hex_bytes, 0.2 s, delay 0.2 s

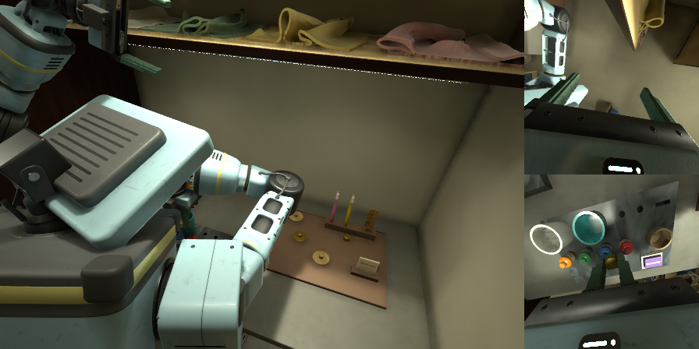R -230 608 614, 1 100 0, 93 -1 -37, 21. L -189 86 557, 92 32 -21, 32 -95 -4, 110. Base. Camera 734, 2 57 82, 100 -3 0

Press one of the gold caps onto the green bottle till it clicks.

7E373E899800800800EE3800800800800800800000800800800
